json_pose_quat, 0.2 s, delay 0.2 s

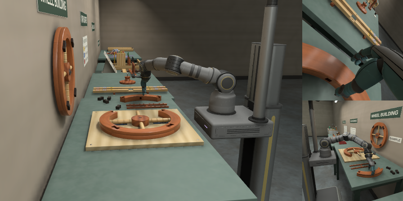R 419 -439 50, 0 0 -100, -13 -99 0, 68, tips 13 -1 105, 17 79 106, 3 80 106. Base. Camera 610 1320 463, -13 -96 -26, -99 13 1
{"arm": {"position": [0.419, -0.439, 0.050], "rotation": [0.000, -0.998, 0.063, -0.001], "gripper": 0.068, "thumb": [0.013, -0.001, 0.105], "index": [0.017, 0.079, 0.106], "middle": [0.003, 0.080, 0.106]}, "base": [0.000, 0.000, 0.000]}

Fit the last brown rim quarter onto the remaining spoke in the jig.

{"arm": {"position": [0.417, -0.439, 0.041], "gripper": 0.061, "thumb": [0.013, 0.004, 0.105], "index": [0.017, 0.075, 0.106], "middle": [0.003, 0.075, 0.106]}}
